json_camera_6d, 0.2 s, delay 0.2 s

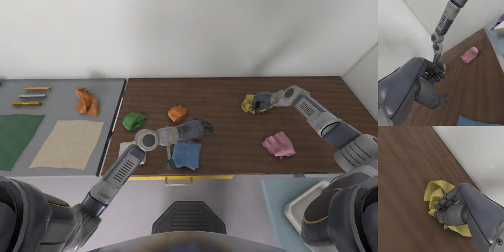R 359 -88 830, 0 53 85, -40 -78 49, 0, tips 17 40 125, 21 55 126, 5 53 126, -13 47 122, -28 49 109. L 64 47 620, 52 27 81, -77 57 30, 36, tips 15 -22 124, 21 -72 125, 4 -72 125, -12 -73 122, -28 -74 109. Base. Head 0 57. Camera 1470, 0 -54 -84
{"right": {"position": [0.359, -0.088, 0.830], "rotation": [-0.917, 0.338, -0.213, -0.399, -0.775, 0.489], "gripper": 0.000, "thumb": [0.017, 0.040, 0.125], "index": [0.021, 0.055, 0.126], "middle": [0.005, 0.053, 0.126], "ring": [-0.013, 0.047, 0.122], "little": [-0.028, 0.049, 0.109]}, "left": {"position": [0.064, 0.047, 0.620], "rotation": [0.377, 0.778, -0.503, -0.766, 0.567, 0.303], "gripper": 0.036, "thumb": [0.015, -0.022, 0.124], "index": [0.021, -0.072, 0.125], "middle": [0.004, -0.072, 0.125], "ring": [-0.012, -0.073, 0.122], "little": [-0.028, -0.074, 0.109]}, "base": [0.000, 0.000, 0.000], "head": [-0.001, 1.001]}

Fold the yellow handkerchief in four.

{"right": {"position": [0.358, -0.086, 0.831], "rotation": [-0.917, 0.337, -0.215, -0.399, -0.773, 0.493], "gripper": 0.000, "thumb": [0.021, 0.081, 0.101], "index": [0.019, 0.032, 0.115], "middle": [0.005, 0.040, 0.120], "ring": [-0.013, 0.047, 0.122], "little": [-0.028, 0.049, 0.109]}, "left": {"position": [0.064, 0.047, 0.621], "rotation": [0.377, 0.778, -0.503, -0.766, 0.567, 0.303], "gripper": 0.036, "thumb": [0.015, -0.022, 0.124], "index": [0.021, -0.072, 0.125], "middle": [0.004, -0.072, 0.125], "ring": [-0.012, -0.073, 0.122], "little": [-0.028, -0.075, 0.109]}, "base": [0.000, 0.000, 0.000], "head": [-0.001, 1.001]}
